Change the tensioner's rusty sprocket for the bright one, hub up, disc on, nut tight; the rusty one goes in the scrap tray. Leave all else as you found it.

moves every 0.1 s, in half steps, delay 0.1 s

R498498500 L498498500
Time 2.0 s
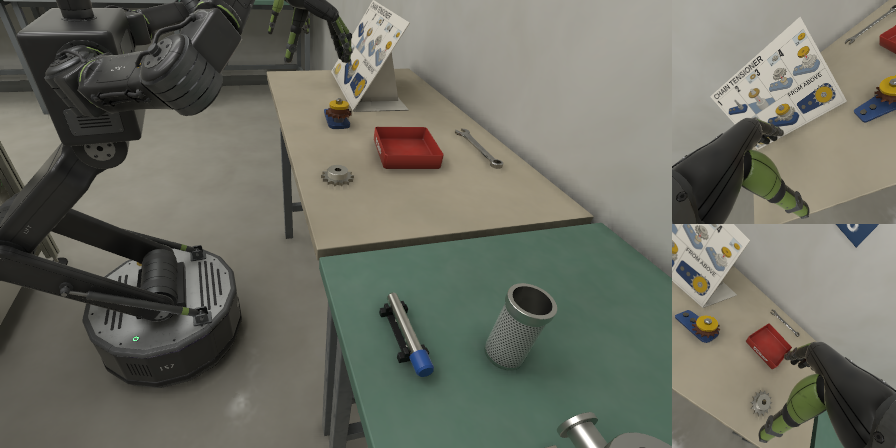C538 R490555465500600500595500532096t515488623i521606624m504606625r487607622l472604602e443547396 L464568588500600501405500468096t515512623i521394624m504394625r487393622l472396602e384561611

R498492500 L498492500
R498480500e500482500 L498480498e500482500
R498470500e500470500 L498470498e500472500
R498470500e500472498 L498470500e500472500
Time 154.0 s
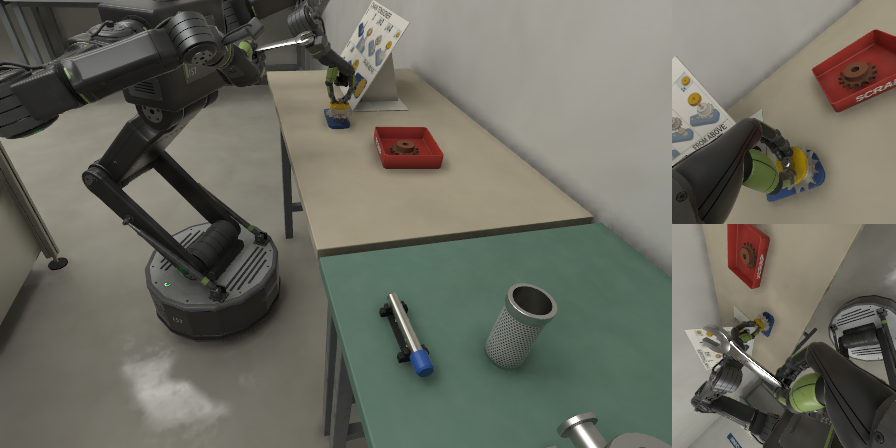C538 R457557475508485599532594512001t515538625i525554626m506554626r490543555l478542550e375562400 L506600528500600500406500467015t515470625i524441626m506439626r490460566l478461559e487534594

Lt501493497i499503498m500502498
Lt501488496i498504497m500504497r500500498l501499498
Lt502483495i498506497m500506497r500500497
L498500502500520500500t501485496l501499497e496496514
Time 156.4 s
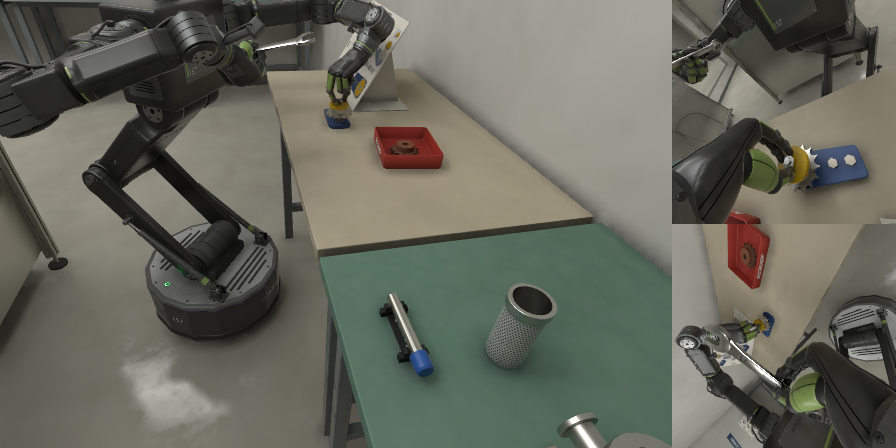C538 R457557475508485599532594512001t516538625i525554626m507554625r490543555l478542550e375562400 L506601528500600500593500536012t515467624i524438626m506443625r490457556l478459551e492554594

Lt501500500i499501500m500498500
L498500504500498500500t500502500i499498500m500495501
L498500506500478500500t500503500i500496500m500494501
L500500504500450500500t499508499i500490499m500490500r500501502l500501502e492498546
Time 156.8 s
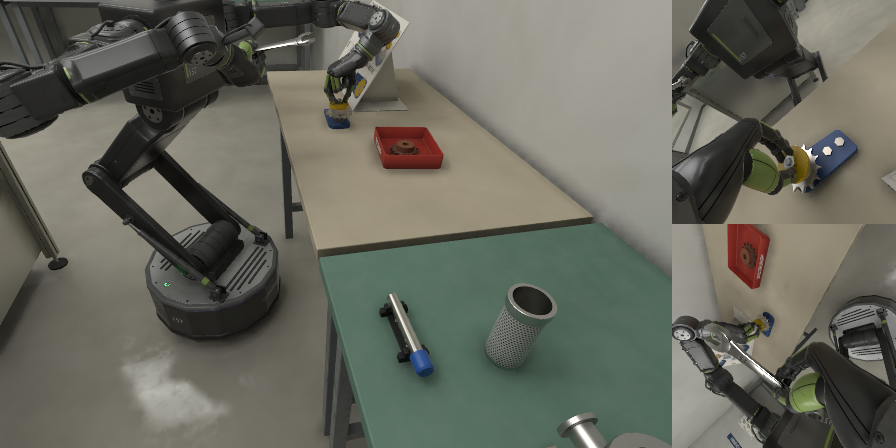C538 R456557475508485599532594512001t516538625i525554626m507554625r490543555l478542550e374562400 L506601528500600500598500518017t516470625i524437626m506439625r490457556l478459551e492554592

L500498502502418500500t499508500r501503504l500501503
L500498502502398500500t499508500i500492499r500502506l501502506e478494590
L498498502500392500500i500497499r500501503l500500504
L498496504498392500500t500501500i500502500r500500502l500500502e464482590
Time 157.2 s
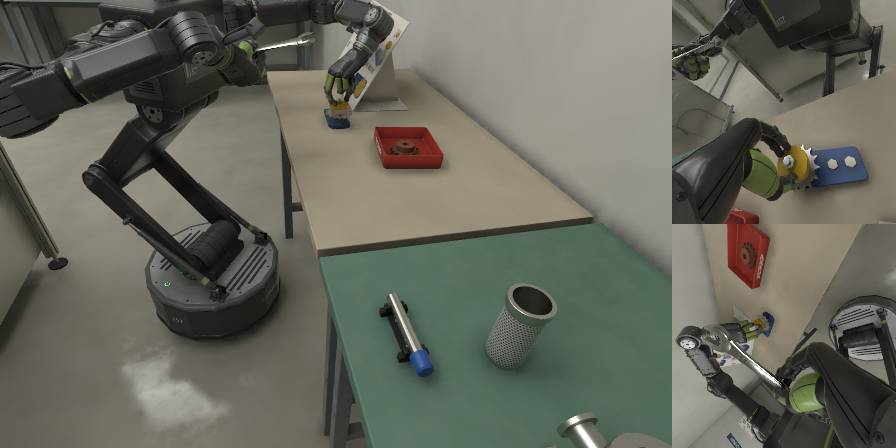C538 R457557476508485599532594512001t516538625i525554626m507554625r490543555l478542550e374562400 L506601528500600502571499570034t515478624i524428625m506430625r490460561l478460555e488552609

L498496502498390500500t500497500r500500502l500500502
L498496500498400500500i500503501e464464560
L498498500498412500500m501500500r500500502
L498498500498420500500t500498500r500500503l501501502e474454524
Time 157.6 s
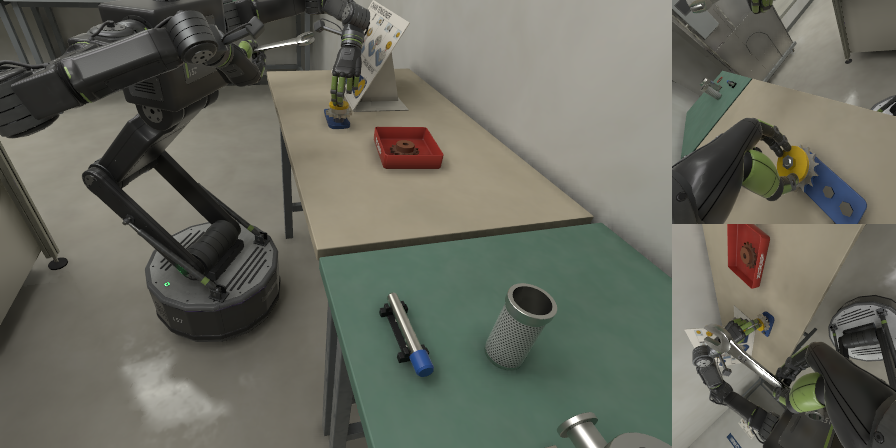C538 R456556476508485599532594512001t516538625i525554626m507554625r490543555l478542550e375561400 L506601528500600501504499600032t515477624i524430626m506430625r490460563l478460558e481545622

L498498500498426500500t500499500r500500502l501500501
L498498502500428500500r500500502l501500501
L498500502500428500500e498480492
L498500502500424500500e512510486
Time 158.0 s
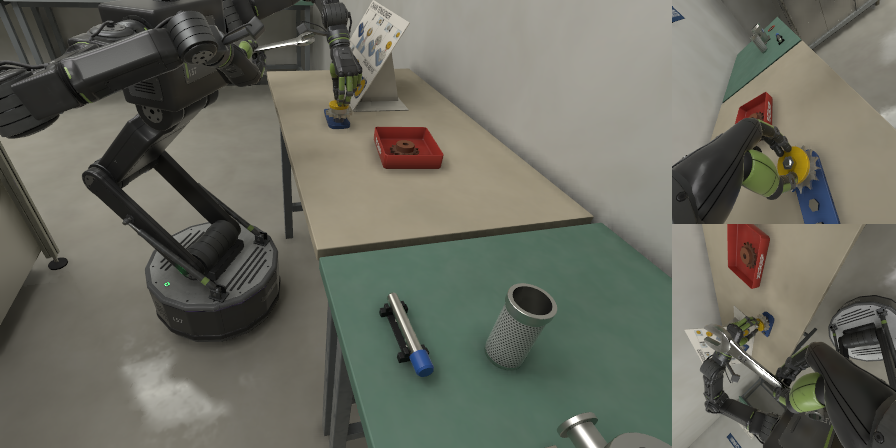C538 R457557476508485599532594512001t516538625i525554626m507554625r490543555l478542550e375562400 L506601528500600501451499587030t515476624i524431626m507430625r490460566l479461559e478537622

L498500502500416500500e526532474
L500500502500426500500
L502500500500460500500
Li500499499
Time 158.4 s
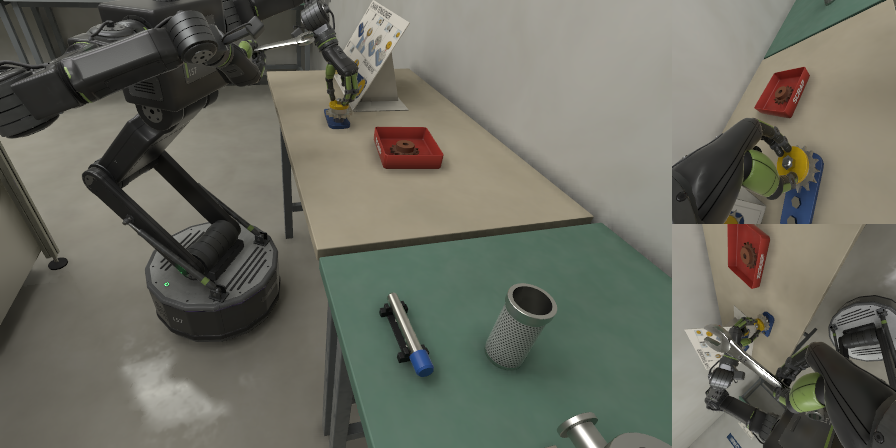C538 R457557476508485599532594512001t516538625i525554626m507554625r490543555l478542550e375562400 L506601528500600500414500551030t515476624i524431626m507430625r490460566l479461559e482541617

hold
L498498504500500500500i500499500
hold
hold
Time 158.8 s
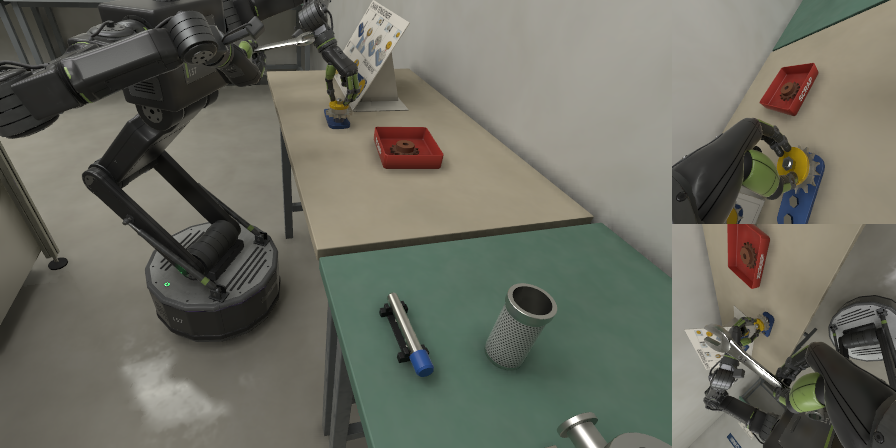C538 R457557476508485599532594512001t516538625i525554626m507554625r490543555l478542550e375562400 L506601528500600500413500549030t515475624i524430625m507430625r490460566l479461559e482541617

L498474502t500501500
L498448508t500508500i500494500m500494500
L500438530t500511500i500491500m500490500
L502446556t500509500i500492500
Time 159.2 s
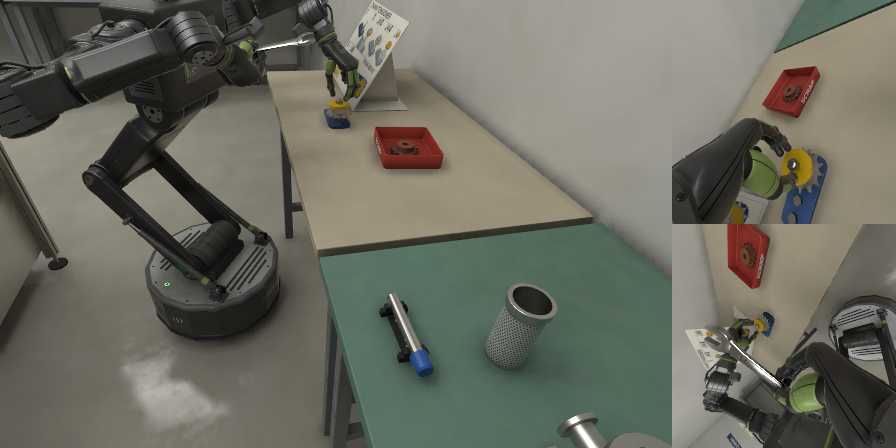C538 R457557475508485599532594512001t516538625i525554626m507554625r490543555l478542550e375562400 L506594529500600500413500549037t515479624i524427625m507427625r490460566l479461559e480538620

L506456582t500504500
R500500506498498500500 L507464598
R508508512496492502500 L507468604
R516518518492484502500 L505468602
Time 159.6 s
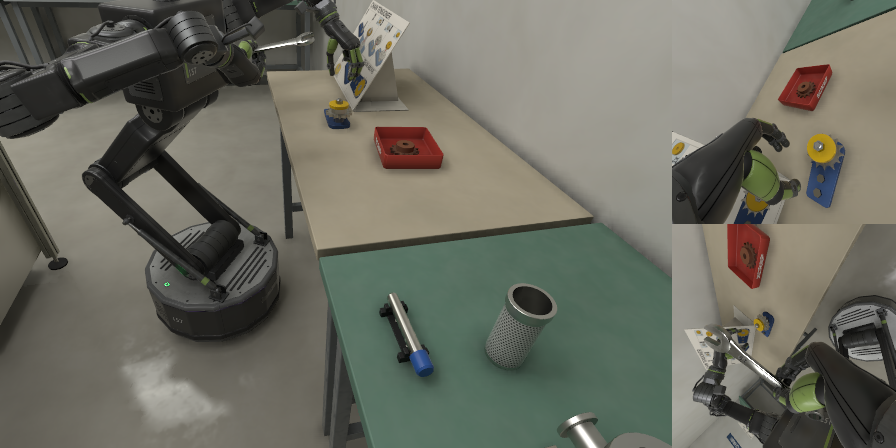C538 R457557476507486599532594511001t516538625i525554626m507554625r490543555l478542550e377562400 L507585547500600500413500549050t515486624i524421625m507420625r490460566l479461559e469543637

R524530524486474504500e574500502 L507470602
R530538530484468506500e592498509 L507470600
R532540534484466506500 L508474586
R530542534482468506500 L504478566
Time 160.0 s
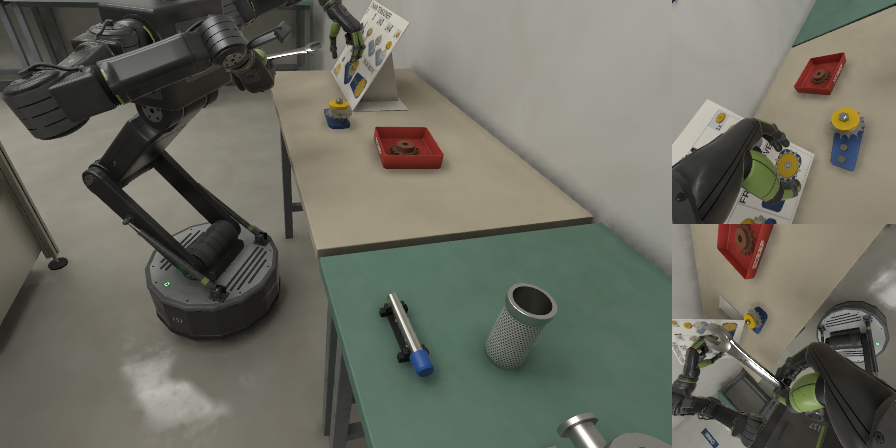C538 R462565481487495599526596508001t516538625i525554626m507554625r490543555l478542550e395562401 L509579568500600499413500549050t515486624i524421625m507420625r490460566l479461559e456550649

R530540532482468506500 L502486534
R530540534484468506500 L498494510
R530540534484468504500
R530542534482466504500
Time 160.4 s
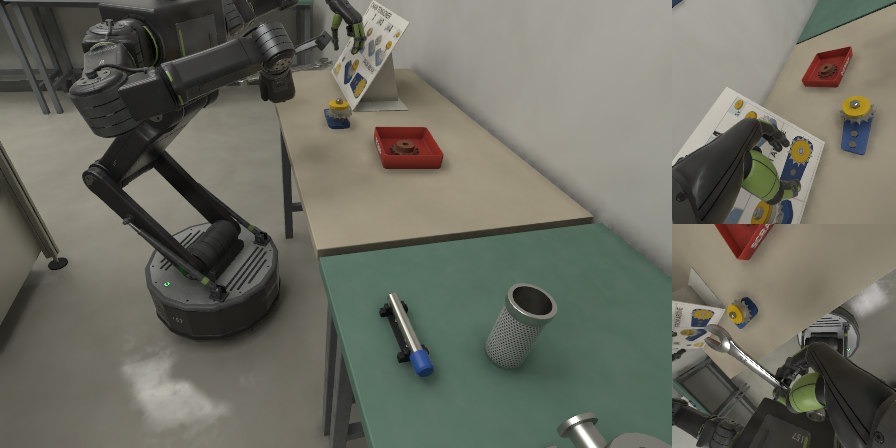C538 R468574488463506593520598502001t516538625i525554626m507554625r490543555l478542550e415563409 L510577575499600500413500549050t515486624i524421625m507420625r490460566l479461559e453552651

R528540534482466506500
R528540534484468506500
R526544534486472504500t502513496m499496499e570496558
R522546532488476504500
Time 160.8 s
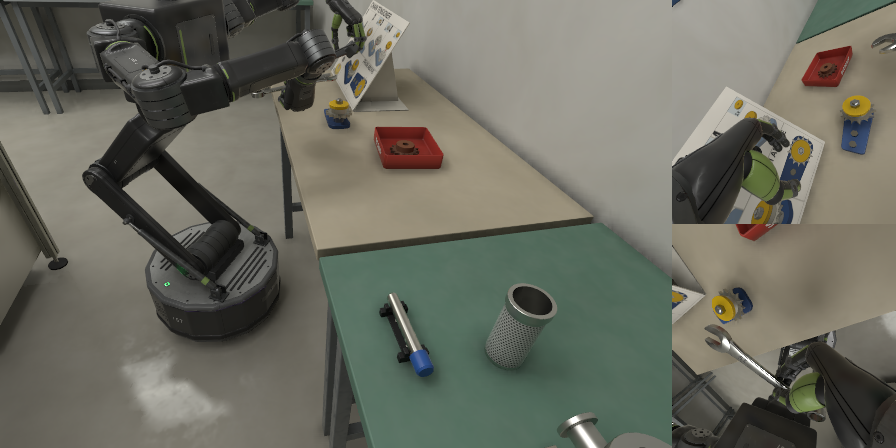C538 R474584495441515579517598494001t516538625i525554626m507554625r490543555l478542550e433563421 L510577575499600500413500549050t515486624i524421625m507420625r490460566l479461559e453552651

R518548524492486502500
R512550518
R506532510
hold
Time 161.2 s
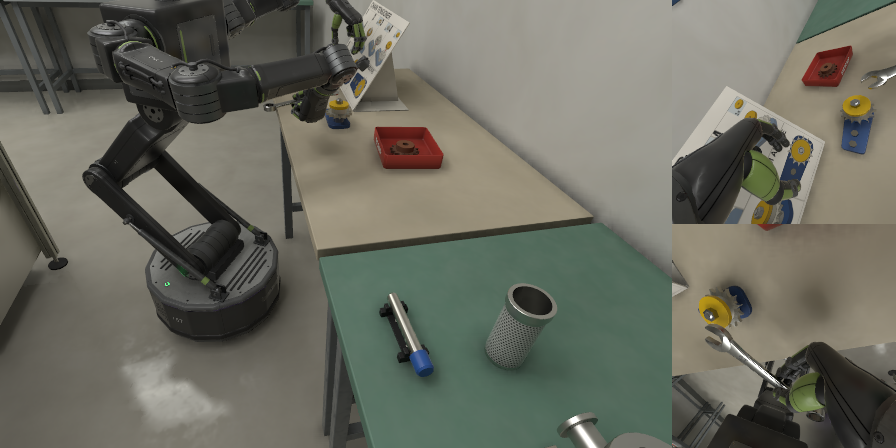C538 R477595500434517573516598491001t516538625i525554626m506554626r490543555l478542550e438566427 L510577575499600500413500549050t515486624i524421625m507420625r490460566l479461559e454552651

hold
hold
hold
R498498498
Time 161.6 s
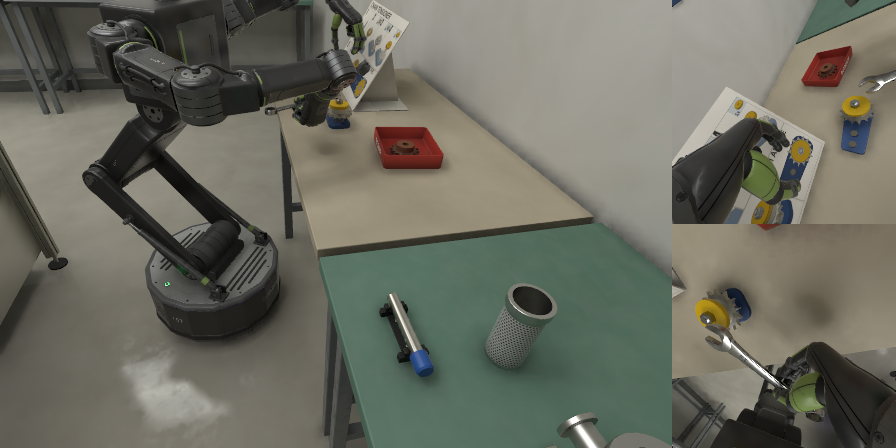C538 R478595501434517573516598491001t516538625i525554626m506554626r490543555l478542550e438566427 L510577575499600500413500549050t515486624i524421625m507420625r490460566l479461559e453552651

hold
R496498494 L498496496
L496496494
R496498496
hold
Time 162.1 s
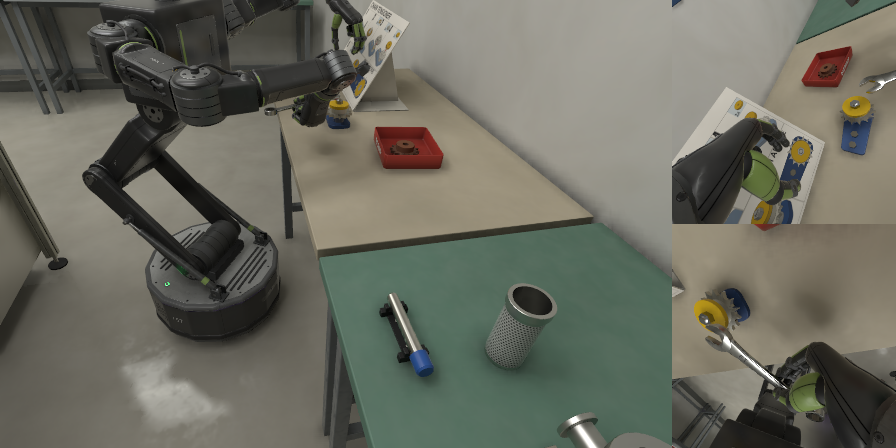C538 R477595500434518573516598491001t516538625i525554626m506554626r490543555l478542550e438566427 L510577574499600500413500549050t515486624i524421625m507420625r490460566l479461559e454552650

L498498500
R498498500
R500508504502498502500
R504520508504494504500
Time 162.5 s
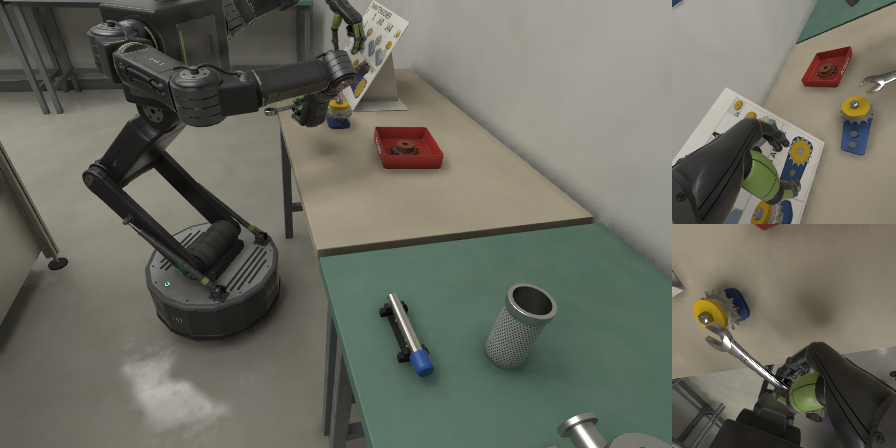C538 R477596500434517573516598491001t516538625i525554626m506554626r490543555l478542550e438567427 L510577574499600500413500549050t515486624i524421625m507420625r490460566l479461559e454552651

R508528510506492506500
R508530510506492508500
R504522508
hold
